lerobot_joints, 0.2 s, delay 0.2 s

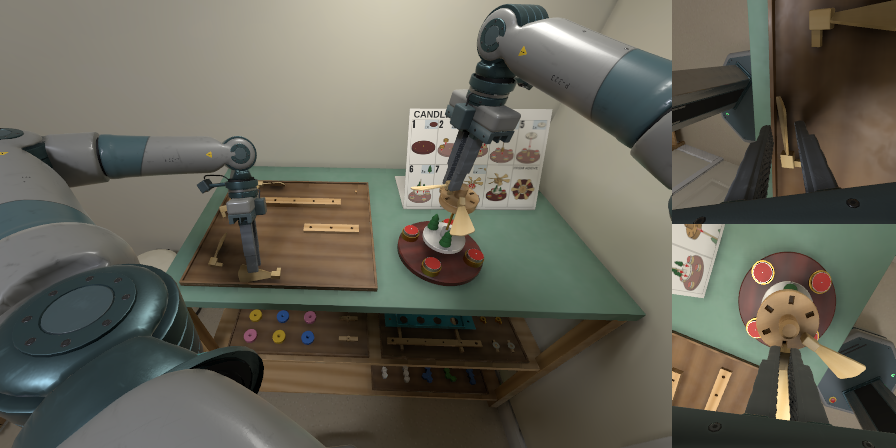R joints 101 -13 -83 49 -82 99 -81, 646 177 238, -4 3 -100, -58 -81 0, 11. L joints 83 94 -96 118 -69 88 -21, 308 475 46, -32 -35 -88, 60 65 -47, 27. Torso joints 657. Base. Head 40 43. Camera 118 57 567, 56 47 -68, 64 -77 0
{"right_j1.pos": 101.2, "right_j2.pos": -12.7, "right_j3.pos": -83.3, "right_j4.pos": 49.4, "right_j5.pos": -81.8, "right_j6.pos": 99.5, "right_j7.pos": -80.8, "right_grip.pos": 9, "left_j1.pos": 82.8, "left_j2.pos": 93.8, "left_j3.pos": -95.7, "left_j4.pos": 117.9, "left_j5.pos": -69.3, "left_j6.pos": 87.9, "left_j7.pos": -21.0, "left_grip.pos": 21, "t1.pos": 656.7, "forward.pos": 0.0, "left.pos": 0.0, "turn_left.pos": 0.0, "pan.pos": 40.0, "tilt.pos": 42.9}

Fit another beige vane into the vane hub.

{"right_j1.pos": 99.4, "right_j2.pos": -11.9, "right_j3.pos": -84.2, "right_j4.pos": 51.5, "right_j5.pos": -82.7, "right_j6.pos": 97.9, "right_j7.pos": -79.7, "right_grip.pos": 0, "left_j1.pos": 81.4, "left_j2.pos": 94.1, "left_j3.pos": -96.7, "left_j4.pos": 119.3, "left_j5.pos": -70.7, "left_j6.pos": 85.1, "left_j7.pos": -20.3, "left_grip.pos": 21, "t1.pos": 656.7, "forward.pos": 0.0, "left.pos": 0.0, "turn_left.pos": 0.0, "pan.pos": 40.0, "tilt.pos": 42.9}
